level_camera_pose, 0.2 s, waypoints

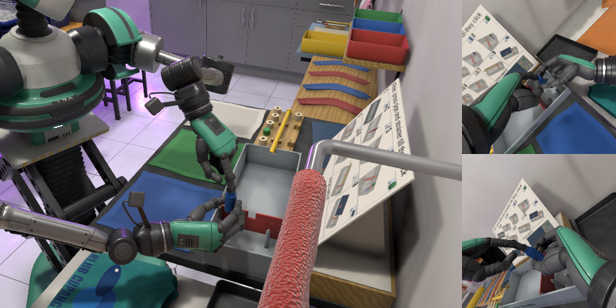R 20 509 554, 54 4 84, 84 0 -54, 20, tips 15 28 124, 24 63 126, 6 64 126, -10 40 66, -22 39 60. L -23 479 604, -11 99 1, -85 -10 52, 0, tips 33 -78 95, 29 -109 122, 5 -41 64, -10 -38 59, -22 -37 55. Base. Camera 664, 3 57 82, 100 -4 0
R505627388554504584584500446020t500500500i500500500m500500500r500500500l500500500 L494620401489599501415490552000t500500500i500500500m500500500r500500500l500500500 B500500500

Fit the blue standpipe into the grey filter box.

R505627388554504584584500446004t500499500i500498500m500494500 Lt500500499
